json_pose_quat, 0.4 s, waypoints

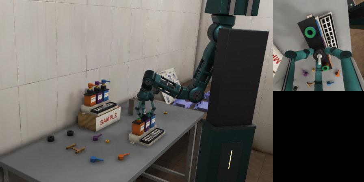R 207 337 138, 0 0 -100, -100 9 0, 34, tips 0 -24 151, 24 14 152, -21 12 152. Base. Camera -1226 787 702, 93 -26 -28, -25 -97 6
{"arm": {"position": [0.207, 0.337, 0.138], "rotation": [0.001, 0.673, -0.740, -0.001], "gripper": 0.034, "thumb": [0.000, -0.024, 0.151], "index": [0.024, 0.014, 0.152], "middle": [-0.021, 0.012, 0.152]}, "base": [0.000, 0.000, 0.000]}

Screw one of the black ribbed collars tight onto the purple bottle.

{"arm": {"position": [0.206, 0.336, 0.137], "rotation": [-0.001, 0.935, -0.354, -0.001], "gripper": 0.036, "thumb": [0.000, -0.028, 0.153], "index": [0.025, 0.015, 0.153], "middle": [-0.018, 0.011, 0.153]}, "base": [0.000, 0.000, 0.001]}
